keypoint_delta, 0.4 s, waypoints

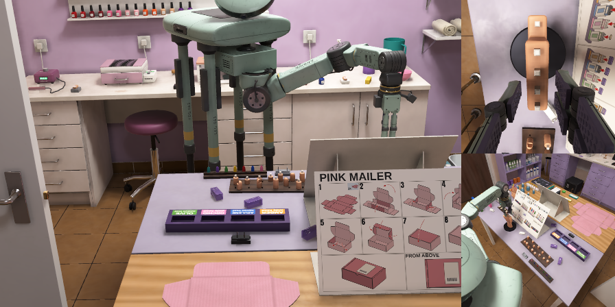R 492 646 1693, 0 100 0, -2 0 -100, 38. Base. Camera 830, -1 38 93, 100 4 0

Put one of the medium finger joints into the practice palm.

R421489493500500501501501501 B500500500
